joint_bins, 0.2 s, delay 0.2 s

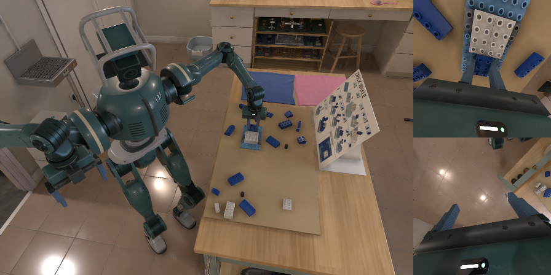R joints -5 127 34 101 -47 104 -150, 339 -340 378, 0 0 -100, 0 100 0, 110. L joints 84 101 -97 121 -96 79 -34, 291 452 40, 0 0 -100, -81 -58 0, 31. Torso joints 392. Base. Camera 913 -365 1008, -54 45 -71, 68 74 -5

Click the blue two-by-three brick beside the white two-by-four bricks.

128 128 128 128 128 128 128 255 128 128 128 128 128 128 128 0 128 128 128 128
